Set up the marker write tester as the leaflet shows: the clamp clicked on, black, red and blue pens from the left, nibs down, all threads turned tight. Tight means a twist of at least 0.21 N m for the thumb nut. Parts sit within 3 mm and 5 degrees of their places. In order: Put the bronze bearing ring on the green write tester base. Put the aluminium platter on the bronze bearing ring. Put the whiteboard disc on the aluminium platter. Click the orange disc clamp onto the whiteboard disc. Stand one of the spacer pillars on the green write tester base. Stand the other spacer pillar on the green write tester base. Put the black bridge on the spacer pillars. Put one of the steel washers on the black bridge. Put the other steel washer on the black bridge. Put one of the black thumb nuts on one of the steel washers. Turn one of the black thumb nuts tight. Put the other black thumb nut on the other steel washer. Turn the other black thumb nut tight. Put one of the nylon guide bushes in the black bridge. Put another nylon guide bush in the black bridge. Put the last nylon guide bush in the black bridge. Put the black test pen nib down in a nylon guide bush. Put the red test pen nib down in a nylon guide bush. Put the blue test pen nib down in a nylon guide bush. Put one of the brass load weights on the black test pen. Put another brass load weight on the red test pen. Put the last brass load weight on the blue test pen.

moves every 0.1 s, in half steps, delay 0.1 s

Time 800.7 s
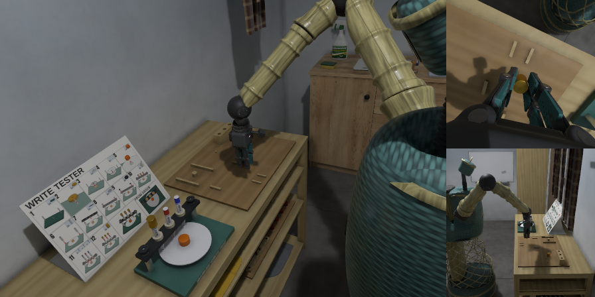C532 R497673497500600500457500410023e589540515

R438448428e452476463
R438452428e450480462
R437456426e448482462
R437460424e446484461
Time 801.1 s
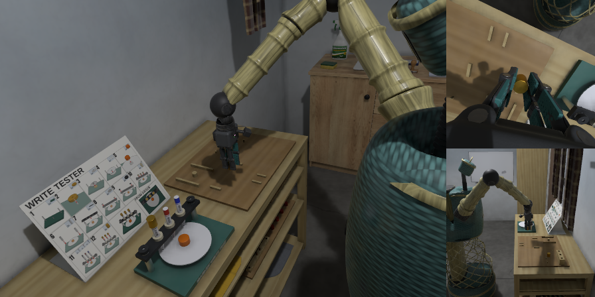C532 R485664483500600500457500410023e581536509

R437460426e445484459
R437462426e445486457
R435464423e446490455
R435466423e446492455
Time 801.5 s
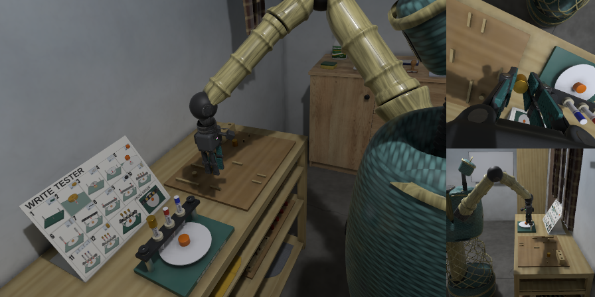C532 R470655465500600500457500410023e566532496

R435466423e444494452
R435468423e444496452
R436470421e443500450
R435474423e445500450
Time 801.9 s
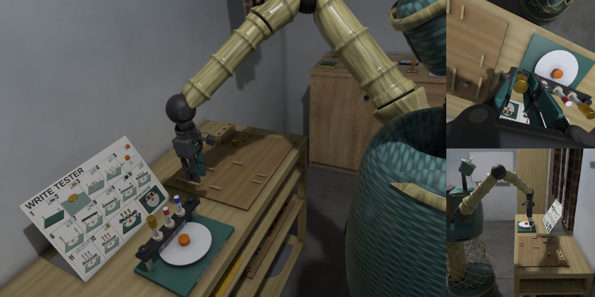C532 R457648450500600500457500410023e556531488

R437476426e445504450
R444482431
R451488442
R457492450
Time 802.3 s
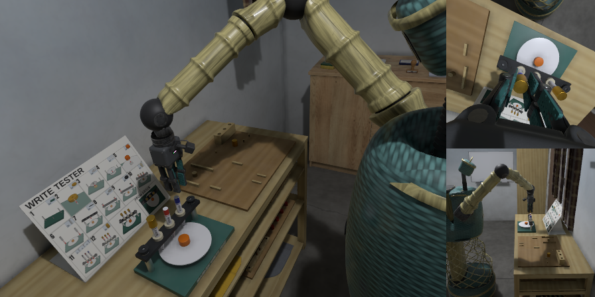C532 R445644435500600500457501410023e544532477

R466496458
R473500468e475512483
R481502478e481512493
R489504487e487508495
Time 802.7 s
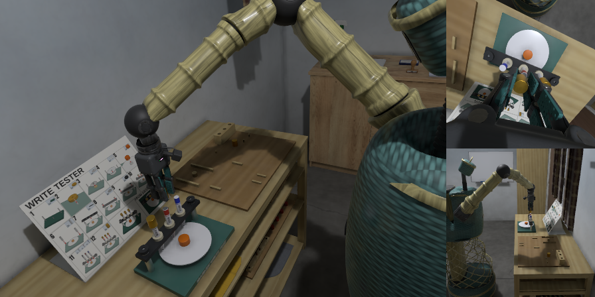C532 R437644426500600500457500410023e536534470

R494504492e493504496
Re497502497
hold
hold
